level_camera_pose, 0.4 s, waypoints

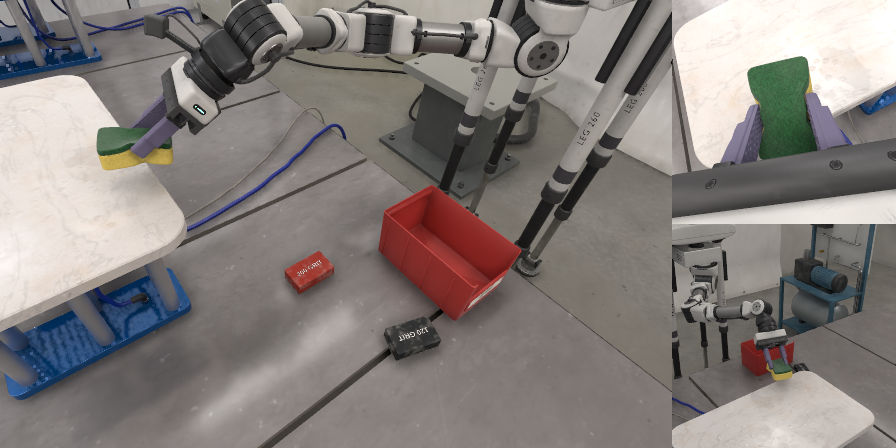R -262 346 487, -75 59 -30, -36 1 93, 44. Camera 688, 4 72 69, 100 -6 0
R435586372425559470464501593044

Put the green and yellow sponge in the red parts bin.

R438587372427561471463500593042
